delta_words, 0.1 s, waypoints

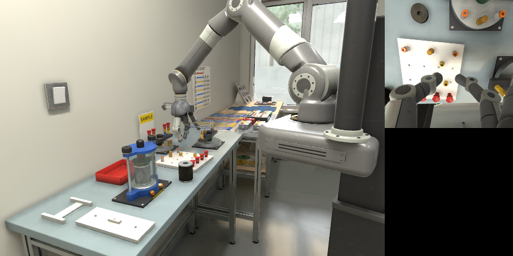R -55 296 1140, 1 100 3, 43 -3 90, 25, tips 0 -25 176, 30 125 157, 0 23 178, -30 124 158. Base. Camera 1257, -1 22 98, 100 3 0

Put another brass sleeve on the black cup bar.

R left 10 down 27 near 13 cw 6 open 1t500500500i500500500m500500500r500499501 B500500500
